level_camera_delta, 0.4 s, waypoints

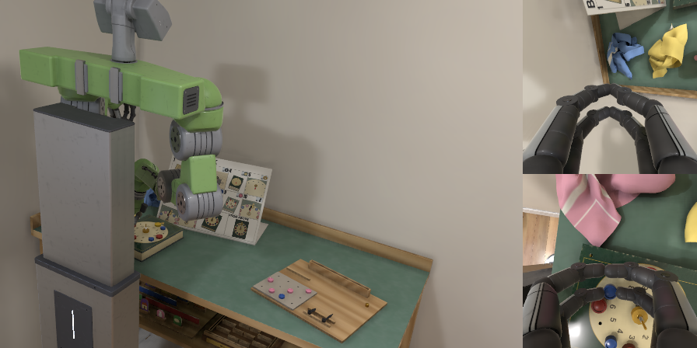R -415 951 1715, -32 94 9, 29 0 96, 0, tips 19 -11 126, 18 2 124, -18 15 130, -18 -15 130. L -473 627 2008, 24 85 46, -54 51 -67, 0, tips 19 4 146, 18 -5 145, -18 -5 146, -18 4 146. Base. Camera 1816, 4 37 93, 100 -9 0

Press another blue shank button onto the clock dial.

R498505500500500501500t500502499i500498498m500482490r500518490 L501500500t500470480i500539471m500539470r500461470 B500500500
